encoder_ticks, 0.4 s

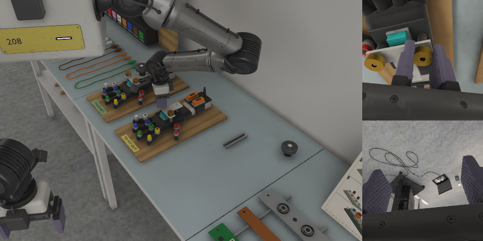R joints 69 13 -76 89 69 -98 72, 518 13 336, 0 0 -100, 0 100 0, 94. L joints 5 61 -131 125 -31 -72 -143, -136 305 97, 0 0 -100, -100 -9 0, 23. Torso joints 542. Base. Camera 936 260 958, -74 8 -67, 12 99 -1
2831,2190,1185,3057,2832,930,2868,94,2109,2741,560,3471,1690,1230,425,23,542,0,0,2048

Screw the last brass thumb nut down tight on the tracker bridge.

2831,2190,1186,3057,2832,930,2868,94,2103,2743,569,3467,1690,1234,453,33,542,0,0,2048
